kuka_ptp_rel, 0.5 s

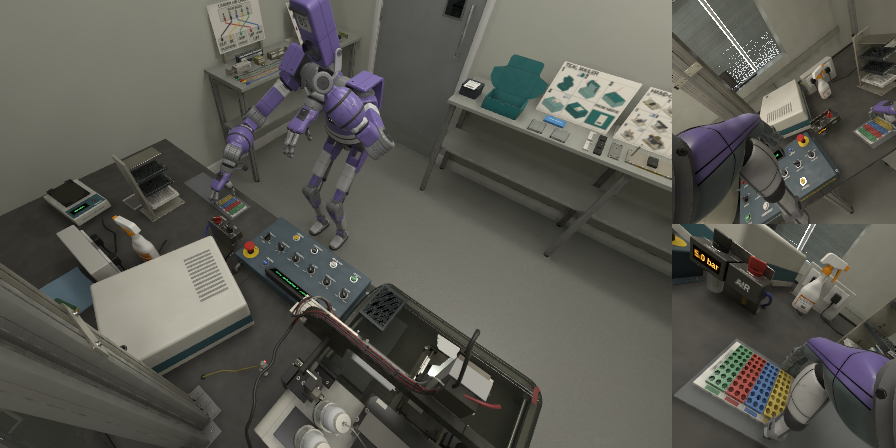R joints 73 22 -50 72 24 -62 40, 650 -125 787, 1 2 -100, 100 0 1, 78, tips 15 0 124, 24 92 126, 6 93 125, -10 42 57. L joints 111 51 -42 116 71 -110 50, 485 217 1179, 0 0 -100, -100 0 0, 96, tips 15 12 123, 21 -106 124, 4 -106 125, -13 -107 122. Torso joints 419. Base. Camera 1138 894 1855, -52 -38 -77, -64 76 5

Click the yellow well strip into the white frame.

R: PTP_REL {A1 -3.96, A2 4.93, A3 -1.31, A4 12.94, A5 -1.58, A6 -5.99, A7 4.49}
R: GRIP(78.4)
R: SET_ring({ring_x 0.0, ring_y -1.5, ring_z 9.0})
L: PTP_REL {A1 -0.10, A2 0.03, A3 -0.03, A4 -0.10, A5 -0.06, A6 0.11, A7 -0.11}
